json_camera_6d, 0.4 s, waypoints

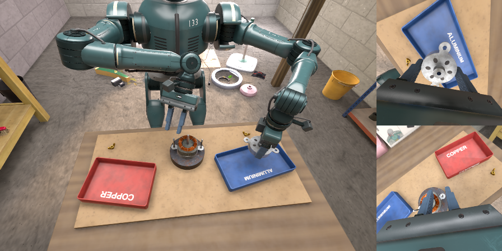R -48 9 590, -24 94 24, -94 -29 18, 30. L 256 71 630, -5 63 77, -42 69 -59, 78. Base. Camera 633, 4 -64 -77
{"right": {"position": [-0.048, 0.009, 0.590], "rotation": [-0.242, 0.182, -0.953, -0.939, -0.290, 0.183], "gripper": 0.030}, "left": {"position": [0.256, 0.071, 0.630], "rotation": [0.908, 0.349, -0.232, -0.417, 0.689, -0.593], "gripper": 0.078}, "base": [0.000, 0.000, 0.000]}

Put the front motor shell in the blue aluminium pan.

{"right": {"position": [-0.001, 0.015, 0.594], "rotation": [-0.213, 0.061, -0.975, -0.941, -0.283, 0.188], "gripper": 0.030}, "left": {"position": [0.312, 0.102, 0.661], "rotation": [0.865, 0.409, -0.290, -0.500, 0.655, -0.567], "gripper": 0.068}, "base": [0.000, 0.000, 0.000]}
